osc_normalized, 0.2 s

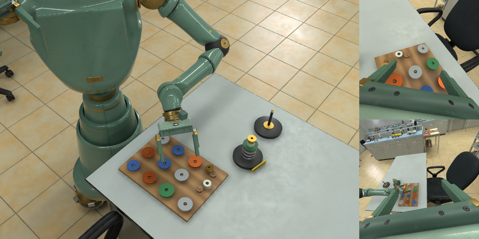R 411 -130 580, 59 65 -48, 75 -66 4, 110. L 488 257 108, 76 2 -65, 4 -100 1, 110. Base. Camera 1210 119 1106, -66 12 -74, 19 98 0

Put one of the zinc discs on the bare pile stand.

[0.000, 0.000, 0.000, 0.000, 0.000, 0.000, -1.00, 0.001, 0.000, -0.002, 0.002, 0.007, -0.001, -1.00, 0.000, 0.000, 0.000]
